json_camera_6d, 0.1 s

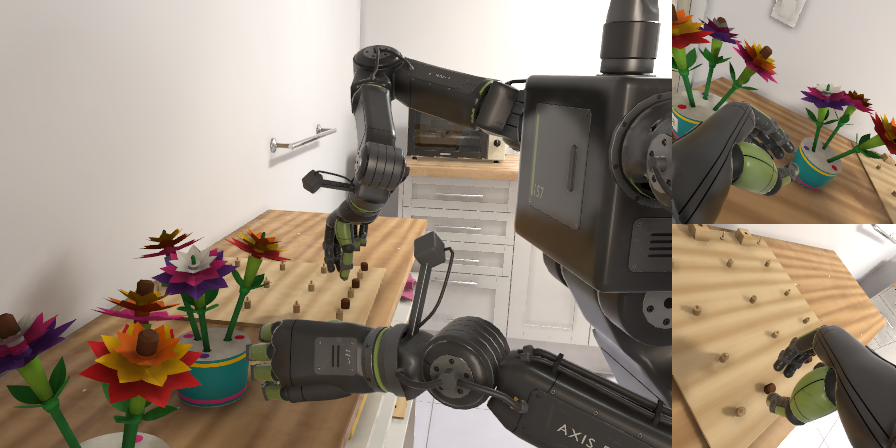R 7 76 1097, -5 97 24, -34 -24 91, 26, tips 15 26 124, 24 67 126, 6 67 125, -10 41 66, -21 39 59. L -56 130 692, -36 19 91, 93 10 35, 11, tips 15 -34 124, 21 -60 125, 4 -60 125, -12 -60 122, -28 -62 109. Base. Camera 419, 1 -97 -23
{"right": {"position": [0.007, 0.076, 1.097], "rotation": [-0.940, 0.031, -0.341, -0.338, -0.241, 0.910], "gripper": 0.026, "thumb": [0.015, 0.026, 0.124], "index": [0.024, 0.067, 0.126], "middle": [0.006, 0.067, 0.125], "ring": [-0.010, 0.041, 0.066], "little": [-0.021, 0.039, 0.059]}, "left": {"position": [-0.056, 0.130, 0.692], "rotation": [0.024, -0.978, 0.208, 0.931, 0.098, 0.352], "gripper": 0.011, "thumb": [0.015, -0.034, 0.124], "index": [0.021, -0.060, 0.125], "middle": [0.004, -0.060, 0.125], "ring": [-0.012, -0.060, 0.122], "little": [-0.028, -0.062, 0.109]}, "base": [0.000, 0.000, 0.000]}

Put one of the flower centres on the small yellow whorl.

{"right": {"position": [0.016, 0.091, 1.119], "rotation": [-0.969, 0.042, -0.244, -0.247, -0.232, 0.941], "gripper": 0.026, "thumb": [0.015, 0.026, 0.125], "index": [0.024, 0.067, 0.126], "middle": [0.006, 0.068, 0.125], "ring": [-0.010, 0.041, 0.065], "little": [-0.021, 0.039, 0.059]}, "left": {"position": [-0.056, 0.130, 0.692], "rotation": [0.023, -0.978, 0.209, 0.931, 0.097, 0.352], "gripper": 0.011, "thumb": [0.015, -0.034, 0.124], "index": [0.021, -0.059, 0.126], "middle": [0.004, -0.060, 0.125], "ring": [-0.013, -0.060, 0.122], "little": [-0.028, -0.062, 0.109]}, "base": [0.000, 0.000, 0.000]}
